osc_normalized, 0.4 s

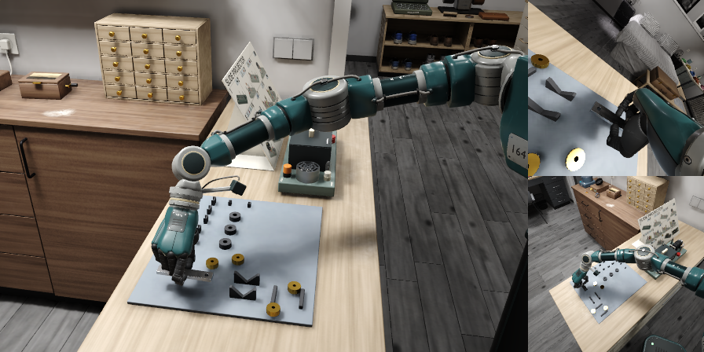R 722 -186 37, 2 0 -100, 54 84 1, 8, tips 18 31 106, 18 62 108, 6 45 62, -10 42 56, -22 42 51. Base. Camera 865 575 695, -33 -81 -49, -93 36 2

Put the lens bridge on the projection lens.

[-0.091, -0.018, 0.134, 0.001, 0.003, 0.013, 1.00, 0.000, 0.000, 0.000, 0.000, 0.000, 0.000, 0.000, 0.000, 0.000, 0.000, 0.000, 0.000, 0.000, 0.000, 0.000, 0.000, 0.000, 0.000]
